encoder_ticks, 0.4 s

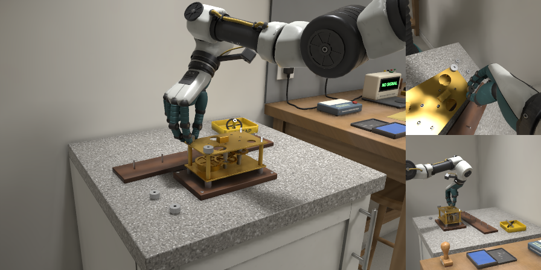R joints 57 20 42 49 -101 -88, 577 -328 974, 0 0 -100, 17 98 0, 14, tips 16 31 125, 24 60 126, 7 60 126, -10 40 66, -21 40 59. Torso joints 440. Base. Camera 200 306 1227, 45 -83 -32, -88 -48 0
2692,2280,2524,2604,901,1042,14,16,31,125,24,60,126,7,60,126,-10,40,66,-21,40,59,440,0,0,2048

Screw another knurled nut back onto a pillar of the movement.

2516,2310,2826,2624,1003,1399,0,17,45,121,22,52,124,6,55,123,-10,40,64,-21,40,57,440,0,0,2048
